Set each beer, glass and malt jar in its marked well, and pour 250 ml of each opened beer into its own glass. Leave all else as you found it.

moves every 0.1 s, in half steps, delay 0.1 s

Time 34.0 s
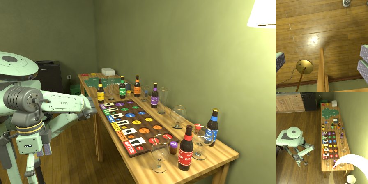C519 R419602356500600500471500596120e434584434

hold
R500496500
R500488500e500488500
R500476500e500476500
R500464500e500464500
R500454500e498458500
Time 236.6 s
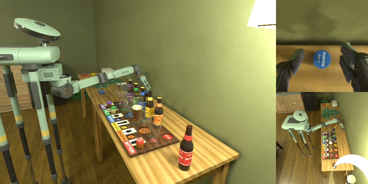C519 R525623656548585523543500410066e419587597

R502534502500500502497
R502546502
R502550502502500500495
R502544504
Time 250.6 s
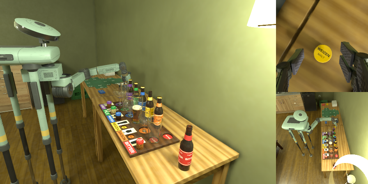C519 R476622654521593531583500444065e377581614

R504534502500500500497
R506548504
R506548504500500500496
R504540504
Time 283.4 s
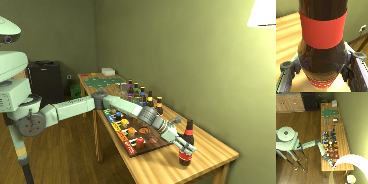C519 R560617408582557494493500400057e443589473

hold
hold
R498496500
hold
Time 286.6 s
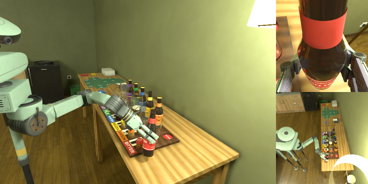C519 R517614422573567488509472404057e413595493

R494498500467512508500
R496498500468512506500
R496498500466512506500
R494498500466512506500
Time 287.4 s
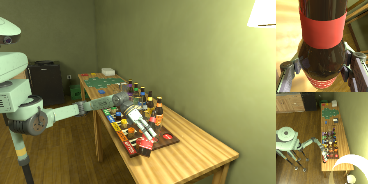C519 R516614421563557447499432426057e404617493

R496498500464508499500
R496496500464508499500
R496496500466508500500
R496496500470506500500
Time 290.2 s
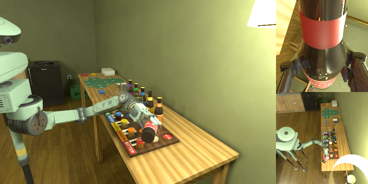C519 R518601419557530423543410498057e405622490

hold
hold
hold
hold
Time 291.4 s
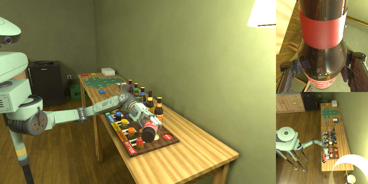C519 R518601419557530423543410497057e405623490

hold
hold
hold
hold
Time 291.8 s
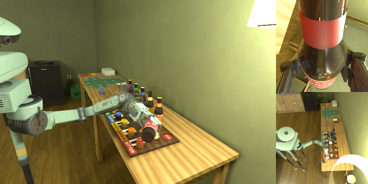C519 R518601419557529423543410497057e405623490

hold
hold
hold
hold
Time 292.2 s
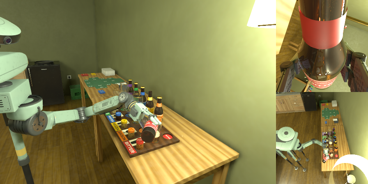C519 R518601419557530423543410497057e405623490

hold
hold
hold
hold
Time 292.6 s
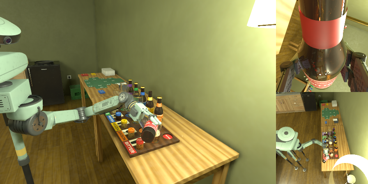C519 R518601419557529423543410497057e405623490

hold
hold
hold
hold
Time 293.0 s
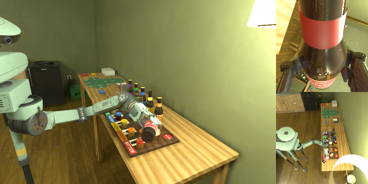C519 R518601419557529423543410497057e405623490

hold
hold
hold
hold
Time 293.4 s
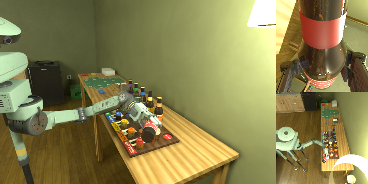C519 R518601419557529423543410497057e405623490

hold
hold
hold
hold
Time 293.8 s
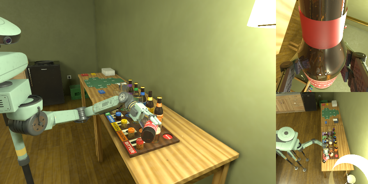C519 R518601419557529423543410497057e405623490

hold
hold
hold
R498516500514500497500
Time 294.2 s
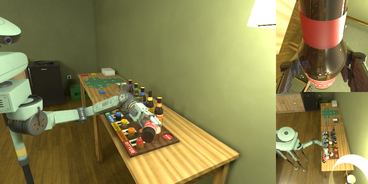C519 R518601419557529423543410497057e405623490

R498532498531500492500
R498536498539500491500
R500534502537500491500
R502536506539500491500
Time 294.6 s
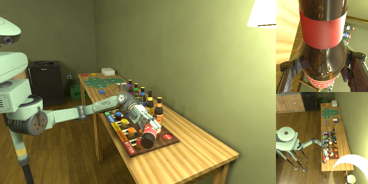C519 R518607419559542431538410479057e405617493

R501532508537500491500
R500522506539500493500
R500508504537500493500
R500500502539500491500
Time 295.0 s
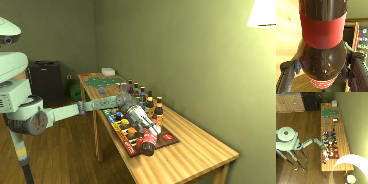C519 R518613420563556446532418452057e405608495

R500500502537500491500
R500500502537500491500
R500498502537502491500
R500498502537502491500
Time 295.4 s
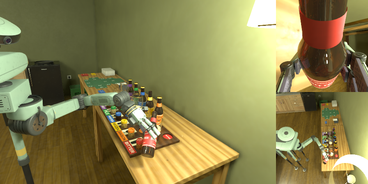C519 R518613421567563460527430434057e407597496

R500500502537500491500
R500498502537500491500
R498498502537500491500
R500498502537500493500
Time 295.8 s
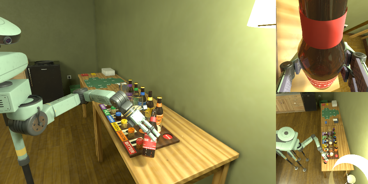C519 R518613421571567478522449417057e410587495

R500498500537500493500
R500496502537500491500
R500498502537500491500
R500498502537500491500
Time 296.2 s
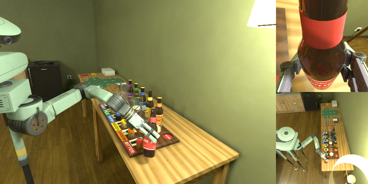C519 R518613421576565496520472406057e414578492

R500498502537500491500
R500498502531500492500
R498498500522500496500
R500498500516500497500
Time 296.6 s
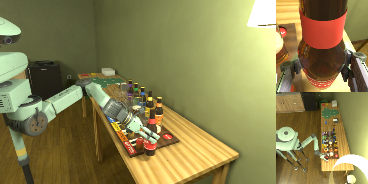C519 R519613422579560511518494402057e419572489

R500498500510500499500
R500498500
hold
hold
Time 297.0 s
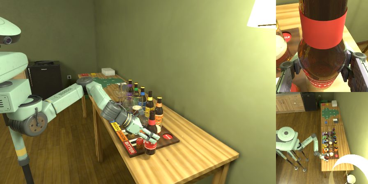C519 R519613422580558515518500402057e420571488

R498500500500500498500
hold
hold
R500498500
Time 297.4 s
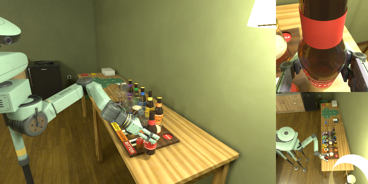C519 R518613422581557515518500402057e420571488

hold
hold
hold
hold
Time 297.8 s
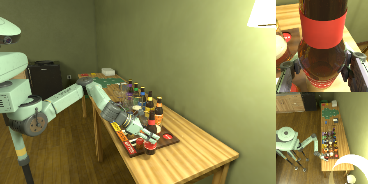C519 R518613422580557515518500402057e420571488

hold
hold
hold
hold
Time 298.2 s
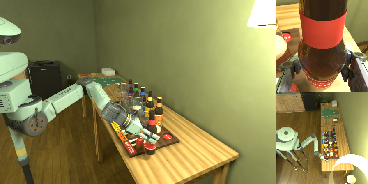C519 R519613422581557515518500402057e420571488

hold
R500498500
hold
hold
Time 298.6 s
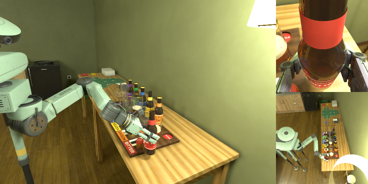C519 R519613422580557515518500402057e420571488

hold
hold
hold
hold
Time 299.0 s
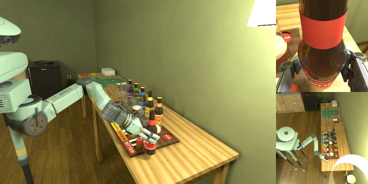C519 R519613422581557515518500402057e420571488

hold
hold
hold
hold
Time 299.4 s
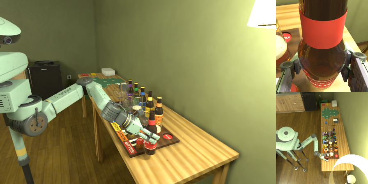C519 R519613422581557515518500402057e420571488

hold
hold
hold
hold
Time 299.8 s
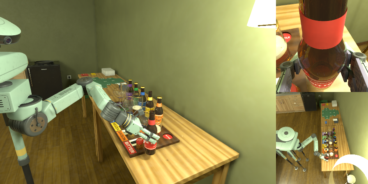C519 R519613422581557515518500402057e420571488

hold
hold
hold
hold
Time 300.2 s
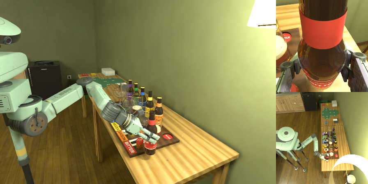C519 R519613422580557515518500402057e420571488

hold
hold
hold
hold
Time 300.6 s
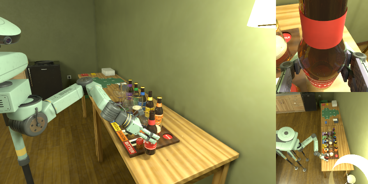C519 R519613422581557515518500402057e420571488

R518500507500496500500
R539504515500490500500e527500484
R563506522500484500500e542500475
R576508525500482500500e550504469
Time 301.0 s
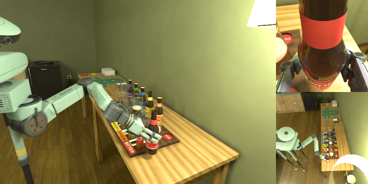C519 R526614424579558520524500403057e424571485

R584508530500480500500e555508466
R586510530500480498500e557510460
R582512530500480498500
R570516525500482498500
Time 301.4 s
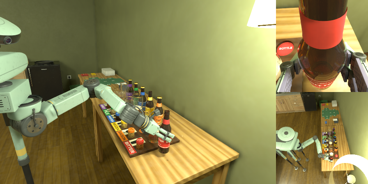C519 R541616430576557530536500407057e436574478

R549526517500488498500
R524534508500494498500
R508524505500498500500
hold
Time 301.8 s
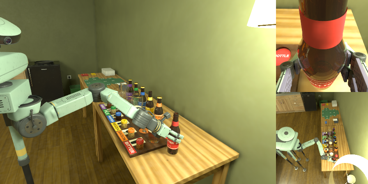C519 R550622433574557536544500410057e441578474

hold
hold
R498500500
R498504500
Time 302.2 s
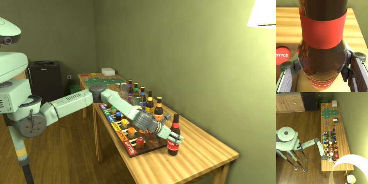C519 R550622433574557536544500410057e441578474

R500506500
R500508500
R500506500
R498506500
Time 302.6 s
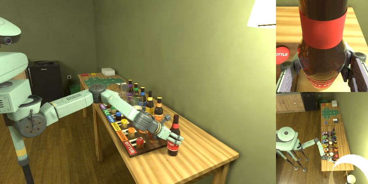C519 R550624433574557536544500410057e441579474

hold
R500502500
hold
hold
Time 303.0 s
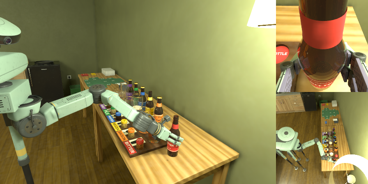C519 R550624433574557535544500410057e441579474

R500502500500500500523
hold
hold
hold
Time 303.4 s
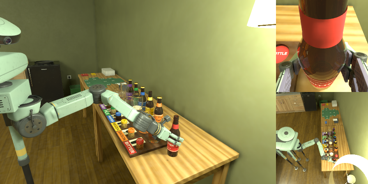C519 R550625433574557535544500410066e441579474

hold
hold
hold
hold
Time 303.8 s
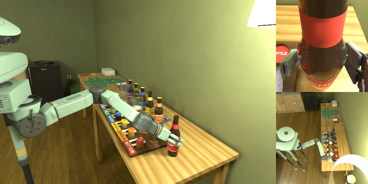C519 R550625433574557535544500410080e441579474

R483494491
R461486481502500500500
R446476472
R440466470500500500497
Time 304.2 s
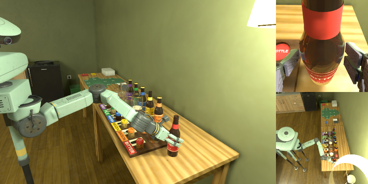C519 R545623430574557536543500410081e439577475

R450448476498500502500
R465430484498500506491e486452499
R492418495497500510500
R514412507495500512491
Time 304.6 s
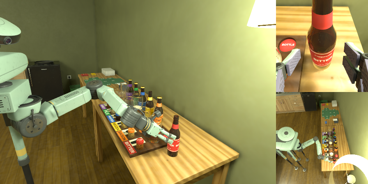C519 R536611426573559535543500410071e436569476

R529412514493500512500
R533420516495500512492
R535426516495500510500
R531432516495500510494
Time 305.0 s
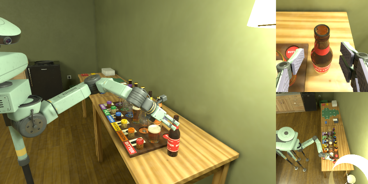C519 R542594429568566533543500410060e437562472

R527444514495500508500
R521452510498500506500
R512476505
R504490502
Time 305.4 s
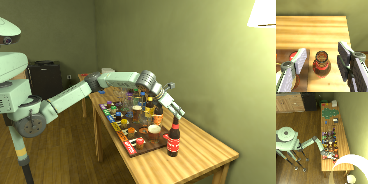C519 R547583431564571531543500410056e439559468

hold
hold
hold
hold
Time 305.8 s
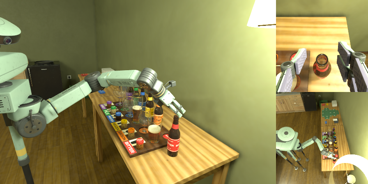C519 R547582431564570531543500410056e439559468

R502502500
hold
R502502500
hold
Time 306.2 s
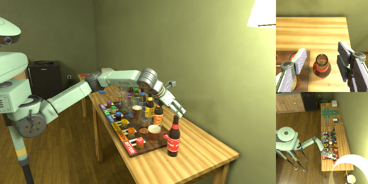C519 R548582431564570531543500410056e439559468

hold
hold
R504520502498500500497
R508540505498500500495
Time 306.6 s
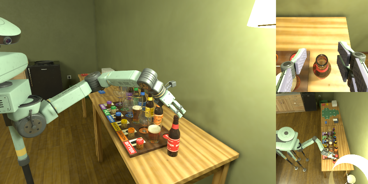C519 R548583431564570531543500410056e440559468

R510554507
R510552505
R508546503
R506538502
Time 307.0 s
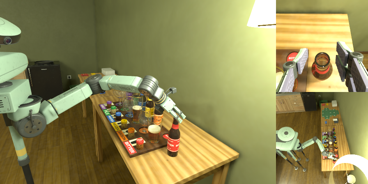C519 R550594433564571530543500410051e441564470

R504520502
hold
hold
R500500500500498500466
